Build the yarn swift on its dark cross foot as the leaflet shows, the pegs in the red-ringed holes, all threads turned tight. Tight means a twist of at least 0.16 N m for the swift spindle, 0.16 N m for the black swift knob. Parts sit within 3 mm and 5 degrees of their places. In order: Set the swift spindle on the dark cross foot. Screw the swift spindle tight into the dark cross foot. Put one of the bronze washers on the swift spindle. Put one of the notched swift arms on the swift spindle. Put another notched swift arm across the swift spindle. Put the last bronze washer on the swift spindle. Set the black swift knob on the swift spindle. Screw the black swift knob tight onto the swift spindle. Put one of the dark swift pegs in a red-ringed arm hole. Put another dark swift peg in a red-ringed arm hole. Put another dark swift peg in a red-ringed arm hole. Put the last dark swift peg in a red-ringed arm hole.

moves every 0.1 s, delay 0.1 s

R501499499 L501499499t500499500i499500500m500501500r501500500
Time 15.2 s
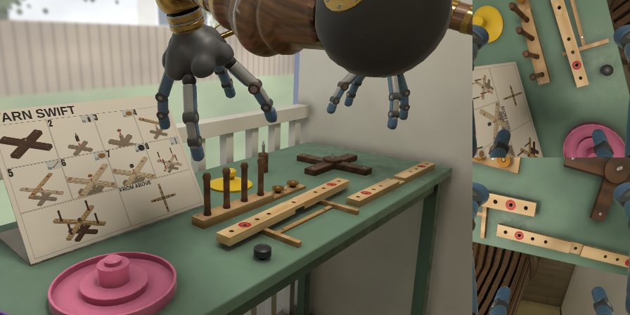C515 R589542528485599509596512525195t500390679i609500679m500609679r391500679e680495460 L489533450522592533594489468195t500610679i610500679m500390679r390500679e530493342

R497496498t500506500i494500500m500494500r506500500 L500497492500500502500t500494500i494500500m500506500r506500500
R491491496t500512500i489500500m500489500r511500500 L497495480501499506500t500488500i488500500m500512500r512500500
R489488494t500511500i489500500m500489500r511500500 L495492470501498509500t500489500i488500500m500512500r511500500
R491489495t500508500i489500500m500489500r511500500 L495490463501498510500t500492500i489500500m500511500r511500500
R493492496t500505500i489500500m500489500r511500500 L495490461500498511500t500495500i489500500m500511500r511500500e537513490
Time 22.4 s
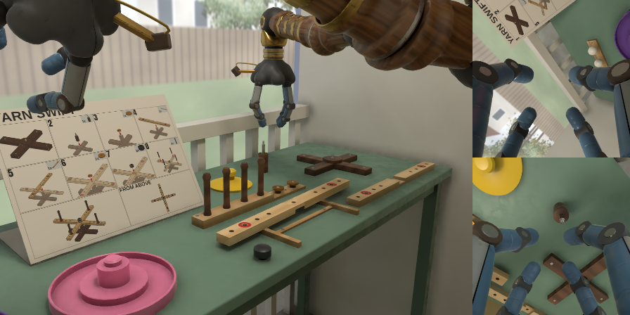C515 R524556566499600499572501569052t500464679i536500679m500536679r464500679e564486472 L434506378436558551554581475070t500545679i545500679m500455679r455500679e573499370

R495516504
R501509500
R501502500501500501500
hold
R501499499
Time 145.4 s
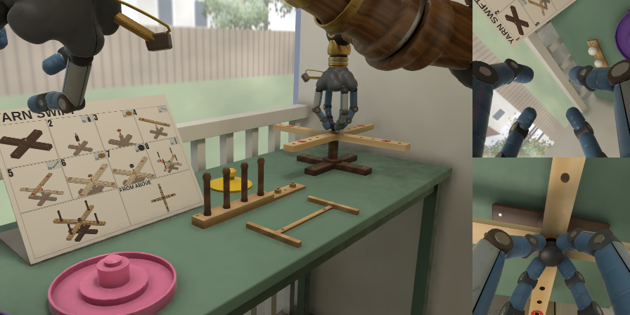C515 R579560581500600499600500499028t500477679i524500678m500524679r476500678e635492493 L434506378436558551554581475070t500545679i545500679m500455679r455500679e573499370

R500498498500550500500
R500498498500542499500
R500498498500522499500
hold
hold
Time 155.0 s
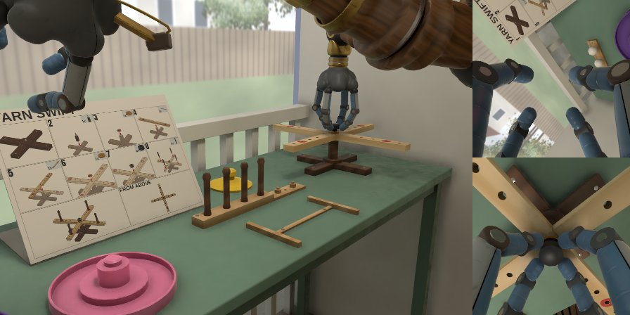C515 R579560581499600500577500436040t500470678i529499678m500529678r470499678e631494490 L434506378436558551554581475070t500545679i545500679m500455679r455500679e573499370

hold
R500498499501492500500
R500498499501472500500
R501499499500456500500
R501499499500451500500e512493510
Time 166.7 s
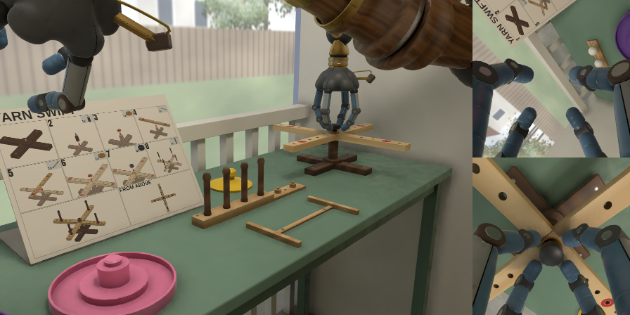C515 R580560581500600500450500413045t500468679i532500679m500532679r468500679e661449529 L434506378436558551554581475070t500545679i545500679m500455679r455500679e573499370

R501498499500494500500
hold
hold
R500499498
hold
R500500498
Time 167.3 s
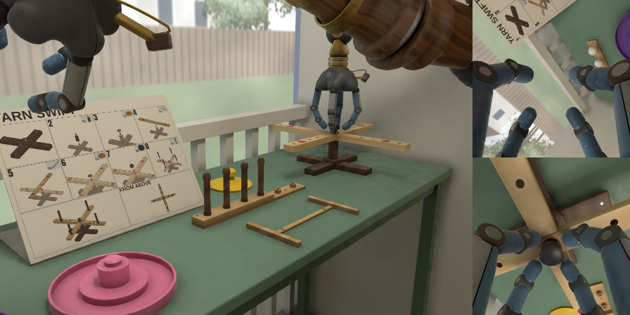C515 R580560581500600500461500408045t500468679i532500679m500532679r468500679e661448530 L434506378436558551554581475070t500545679i545500679m500455679r455500679e573499370

R500500498
hold
hold
Rt500505500i495500500m500496500r505500500
Rm500495500r506500500
Rt500505500i494500500m500495500r506500500
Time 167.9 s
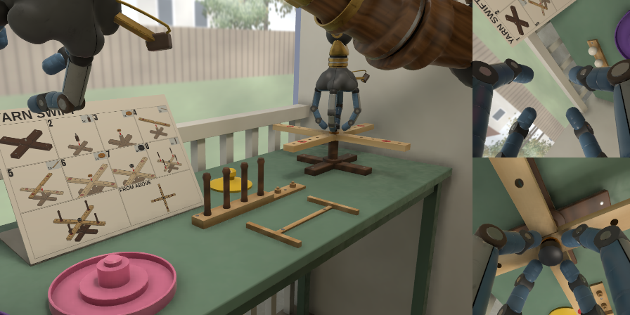C515 R579560581500600500461500408039t500471679i529500679m500530679r471500679e661448530 L434506378436558551554581475070t500545679i545500679m500455679r455500679e573499370

Rt500505500i494500500m500495500r506500500
Rt500505500i494500500m500495500r506500500
Rt500501500i494500500m500495500r502500499
Rt500503499i495499498m500497499r506500498
Rt500512494i482499490m500484491r519500490
Rt500519490i474500484m500475485r528500484
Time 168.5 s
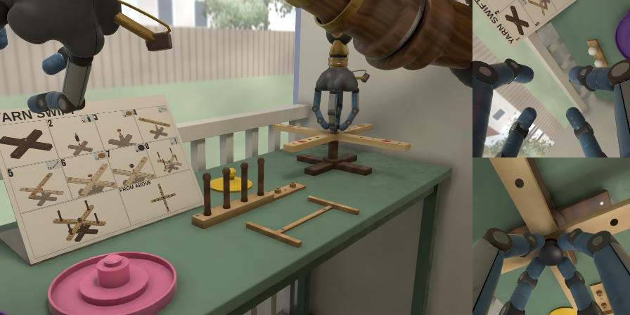C515 R580560581500600500461500408031t500475680i524500680m500525679r475500680e661448530 L434506378436558551554581475070t500545679i545500679m500455679r455500679e573499370

hold
R500498498500508501500m500477487
R500498498500528501500i476499486
R500498498500544500500
R500498498500549500500t500519489i473500483m499474484r530499482
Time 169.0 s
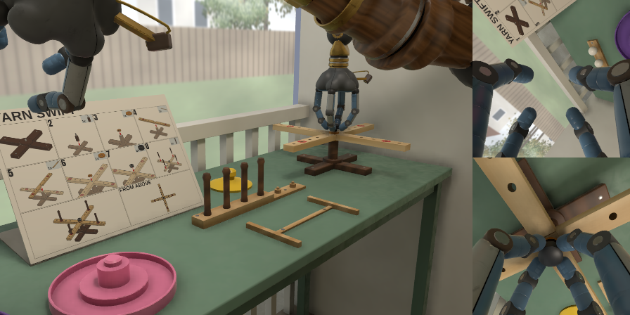C515 R580560581499600500437500423028t500476679i523500679m500523678r476500679e661453527 L434506378436558551554581475070t500545679i545500679m500455679r455500679e573499370

R500498498500550500500t500522487i470500480m499471482r533499479
R500498499499551500500t500524485i467500478m499468479r536499476
R500498499500550500500t500523486
R500498498500550500500i468499479
R500497498500550500500r536499477
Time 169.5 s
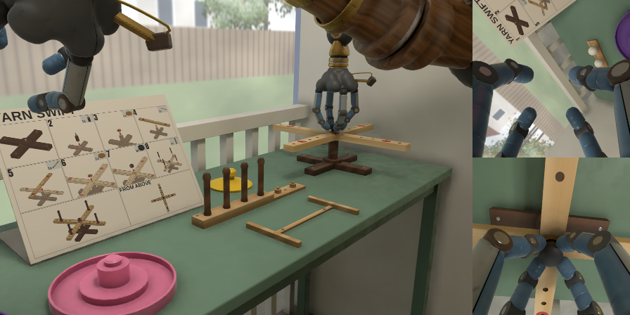C515 R579561581499600500400499507027t500477678i522501678m500523678r476500679e660464518 L434506378436558551554581475070t500545679i545500679m500455679r455500679e573499370

R500497499500550499500
R500498499500550499500
R500498498500550500500
R501497498500551500500
R501497498500551499500
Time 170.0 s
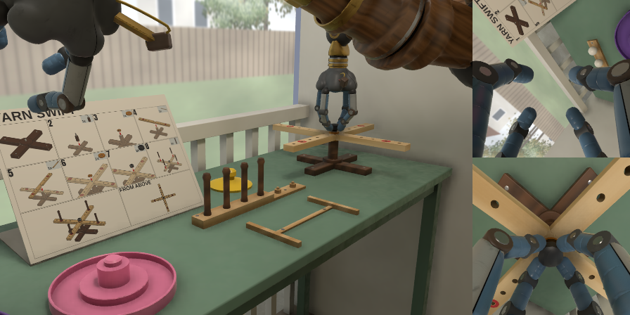C515 R579561581499600500449500586027t500477678i522501678m500523678r476500679e655475509 L434506378436558551554581475070t500545679i545500679m500455679r455500679e573499370

R500498498500550499500e484520484
R500498498500550500500
R500497498501550500500
R501498498500550499500
R500498498500550499500
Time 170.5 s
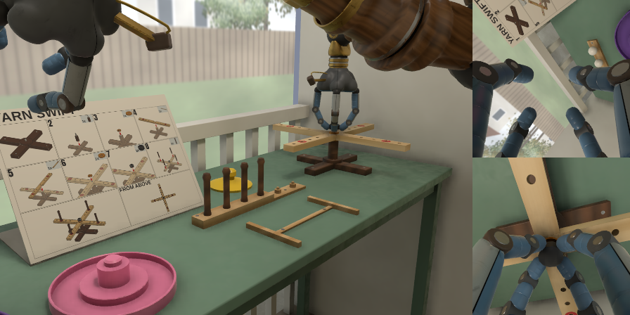C515 R579561581499600500542501591027t500477678i522501678m500523678r476501679e646485501 L434506378436558551554581475070t500545679i545500679m500455679r455500679e573500370

R500498498500550499500
R500498497500547499500m498468479r536498476
R500498497500540499500e497500499
R500498497501534500500e506495505
R500498498500533500500m495468479r535496477e507494507
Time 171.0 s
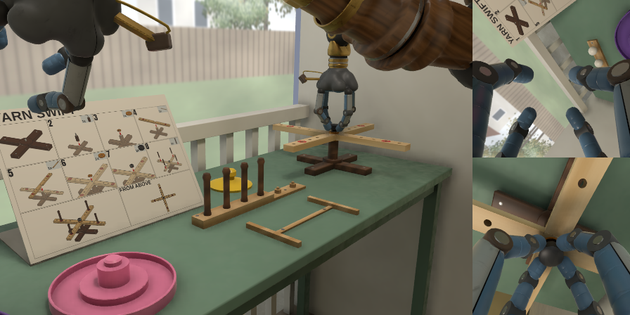C515 R579561581500600500596500527027t500477678i523499679m502523678r477501679e643488497 L434506378436558551554581475070t500545679i545500679m500455679r455500679e573499370

R500498498500533500500
R500498498500533500500i466503478m493469480r534494478e494502499
R500498498500528500500
R500498499500515500500t500523486i466508478m489469480r533490477
Ri467511479m486470481r533486478
